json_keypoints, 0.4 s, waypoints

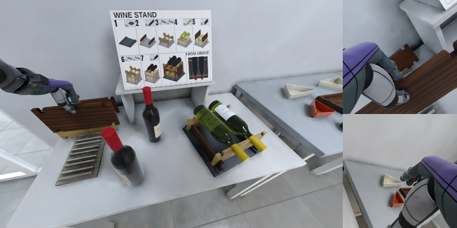R 387 -440 396, 32 -22 -92, 76 -52 39, 96, tips 15 -12 123, 21 106 124, 4 106 125, -13 107 122. L 491 354 245, 1 0 -100, -99 -11 -1, 7, tips 15 -34 125, 21 -56 126, 5 -56 126, -12 -54 122. Base. Head 0 43. Camera 171 0 514, 73 0 -68, 0 -100 0
{"right": {"points": [349.0, -414.1, 506.2, 343.0, -410.2, 373.1, 431.6, -470.3, 417.9], "thumb": [15.0, -12.0, 123.1], "index": [21.1, 105.6, 124.2], "middle": [4.0, 106.3, 125.3], "ring": [-12.5, 106.7, 121.6]}, "left": {"points": [489.6, 353.3, 364.7, 477.8, 352.1, 244.5, 504.8, 355.0, 244.9], "thumb": [15.5, -34.0, 124.5], "index": [20.8, -56.1, 126.0], "middle": [4.5, -56.1, 125.7], "ring": [-12.5, -54.5, 122.2]}, "base": [0.0, 0.0, 0.000], "head": [0.001, 0.751]}

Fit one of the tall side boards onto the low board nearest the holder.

{"right": {"points": [349.0, -414.5, 506.1, 343.0, -410.5, 373.0, 431.5, -470.7, 417.8]}, "left": {"points": [441.2, 196.5, 404.7, 430.0, 208.6, 285.4, 450.0, 207.5, 285.1], "thumb": [15.8, -52.1, 118.3], "index": [19.9, -43.9, 121.3], "middle": [4.6, -53.9, 125.0], "ring": [-12.0, -51.9, 121.4]}, "base": [0.0, -0.1, 0.000]}
